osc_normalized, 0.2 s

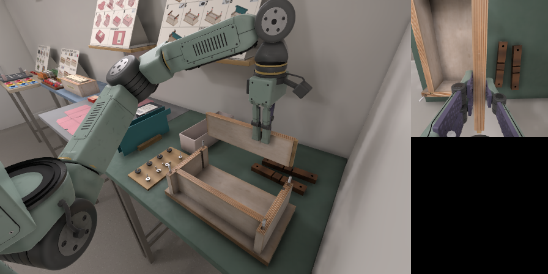R 663 -193 213, 2 -2 -100, 100 -5 2, 17. Base. Camera 252 -349 478, 64 55 -54, 62 -78 -5

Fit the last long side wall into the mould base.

[-0.157, -0.004, 0.020, -0.017, 0.005, 0.040, 1.00, 0.000, 0.000, 0.000]
